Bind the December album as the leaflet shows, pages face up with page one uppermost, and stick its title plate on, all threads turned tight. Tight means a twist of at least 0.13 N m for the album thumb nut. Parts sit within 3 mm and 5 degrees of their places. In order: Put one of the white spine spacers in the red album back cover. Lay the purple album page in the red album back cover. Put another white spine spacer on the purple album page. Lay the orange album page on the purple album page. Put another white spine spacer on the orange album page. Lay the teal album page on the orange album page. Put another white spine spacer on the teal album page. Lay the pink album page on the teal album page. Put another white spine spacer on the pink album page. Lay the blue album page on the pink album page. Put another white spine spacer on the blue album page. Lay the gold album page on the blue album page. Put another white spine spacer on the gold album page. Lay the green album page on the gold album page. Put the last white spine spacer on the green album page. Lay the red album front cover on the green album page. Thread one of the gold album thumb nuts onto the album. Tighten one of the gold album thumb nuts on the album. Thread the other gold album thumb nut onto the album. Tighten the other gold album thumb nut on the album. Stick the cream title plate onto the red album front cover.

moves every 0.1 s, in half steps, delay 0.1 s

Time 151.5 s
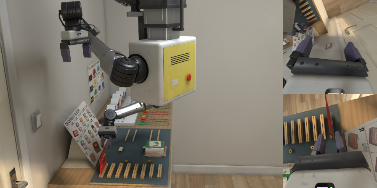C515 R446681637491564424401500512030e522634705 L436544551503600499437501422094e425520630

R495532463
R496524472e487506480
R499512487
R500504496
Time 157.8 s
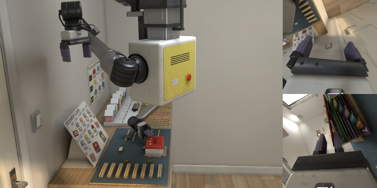C515 R510688684555521419503596527024e546624726 L436544551503600499437501422094e425520630

R493496556499498503500
R494492554496496509500
R496482535489490528500
R500470514482484547514
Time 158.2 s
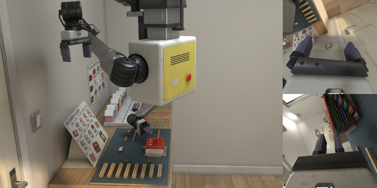C515 R509686694555523420494597524024e545621728 L436544552503600499437501422094e425520630

R501460502475478565500
R500454500470472576500
R496454498469468581500
R493458493467466582500
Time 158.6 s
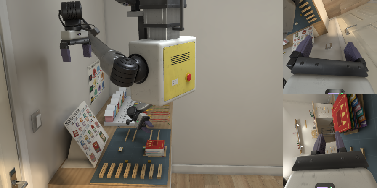C515 R509677694555537425444583499038e552616732 L436544552503600499437501422094e425520630

R487472480466460578500e515486509
R482486468469452574500e496498500
R475498457469448571500e484508493
R474502455471446570500
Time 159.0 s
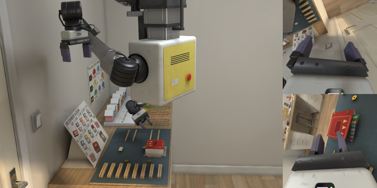C515 R505674689554550433416538461038e553615733 L436544552503600499437501422094e425520630

R473504453471444570500
R471504454472444572500
R470504453471446570500
R470504453471444570500
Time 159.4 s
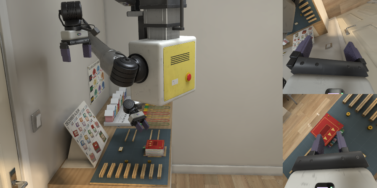C515 R500675679550565442433486427038e550618731 L436544552503600499437501422094e425520630

R468504454473442569500
R468502454473440569500
R471502454476434563500
R473502453480428555500
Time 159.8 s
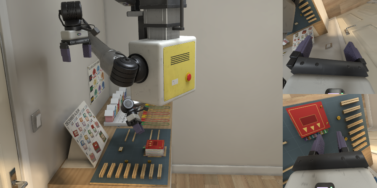C515 R493675669540576448485450415038e547621728 L436544552503600499437501422094e425520630

R471502454484422550500e447506486
R471502454488420548500e442502487
R471502457488420548500
R471502454488420548500
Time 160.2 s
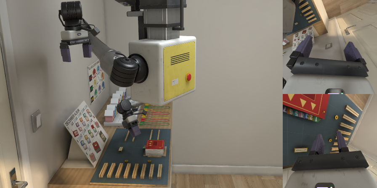C515 R487676660537585462549448430038e535623725 L436544552503600499437501422094e425520630

R471502454488420548500
R469502455489420547500
R469504455489418547500
R471508457490418544500
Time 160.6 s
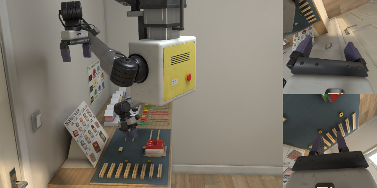C515 R481676651525593473592469477038e526623721 L436544552503600499437501422094e425520630

R477520463493416538500
R480534472499412532500
R483544477502410529500
R484548482505410527500
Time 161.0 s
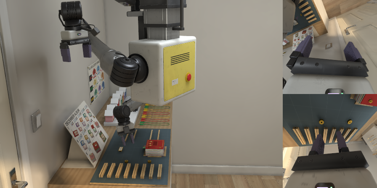C515 R477683644515597483592492538038e516622717 L436544552503600499437501422094e425520630

R487548482507410526500
R486548485509412525500e450486477
R489546490508418521500
R493538497508430516500
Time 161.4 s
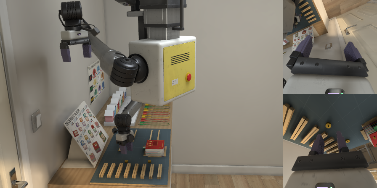C515 R474693641504600496553501585038e506620712 L436544551503600499437501422094e425520630

R497528499506450510500
R498518501506470506500
R500508500504486502500
hold
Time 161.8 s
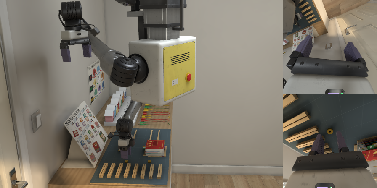C515 R473697641500600500530500596038e503619710 L436544551503600499437501422094e425520630

R500500500
hold
R500504500500500500490
R500522500
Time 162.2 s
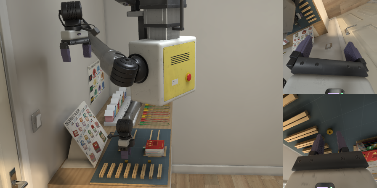C515 R473697641500600500529500596038e503619710 L436544552503600499437501422094e425520630

R500540500
R499542498
R500532500
R500520500
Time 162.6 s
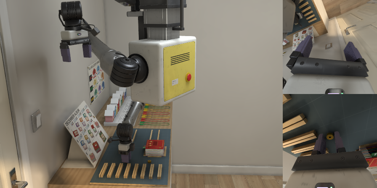C515 R473705641500600500529500596028e504622707 L436544551503600499437501422094e425520630

hold
R500502500
hold
R500500500500500500472
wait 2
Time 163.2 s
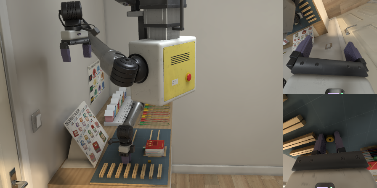C515 R473706641500600500529500596028e504623707 L436544552503600499437501422094e425520630

hold
hold
hold
hold
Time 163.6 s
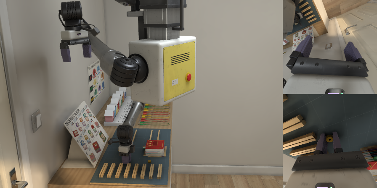C515 R473706641500600500529500596019e504623707 L436544552503600499437501422094e425520630

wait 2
R509480506500488500500
R521460515500474500500
R540454527500450500500
R557460535499430498500
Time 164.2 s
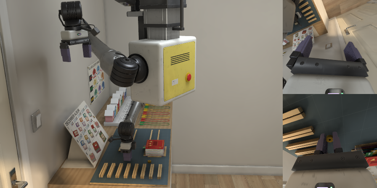C515 R478700644500600500511500599019e504617712 L436544552503600499437501422094e425520630

R573460544499410498500e510446557
R580458551499400498500e535456563
R582460552500400500500e553466561
R578466548500404500500e551468555
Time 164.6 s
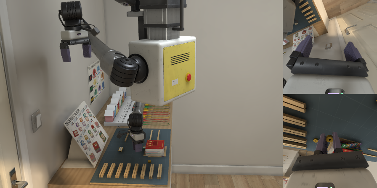C515 R493691653500600500447500585019e510608724 L436544552503600499437501422094e425520630

R565482539500418500500e529468538
R552498531499434498500e509472522
R535506523500454500500
R524508516500472500500
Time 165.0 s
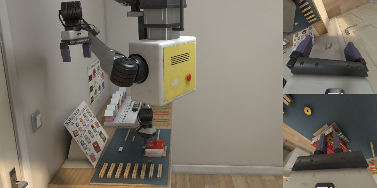C515 R505690660500600499413500549019e514602730 L436544552503600499437501422094e425520630

R511504507502488499500
R503502501
hold
hold
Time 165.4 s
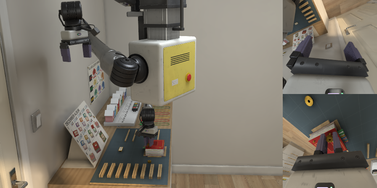C515 R506690661500600500410500544019e513602731 L436544551503600499437501422094e425520630

R501508502
R499516503
R500520500
R500516500
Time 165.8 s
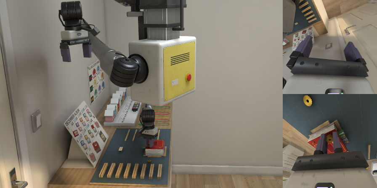C515 R506693661500600500410500545019e514603730 L436544552503600499437501422094e425520630

R500510500
hold
hold
R500504500500548500500
R500504500500598500500e586548512
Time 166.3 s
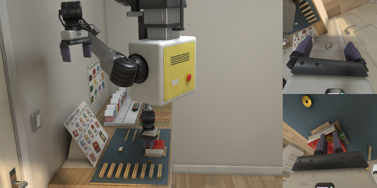C515 R506694661500600500411500546019e516605730 L436544552503600499437501422094e425520630

R502504499500624500500e625570506
R500504500500628500500
R500504500500628500500
R500504500500626500500
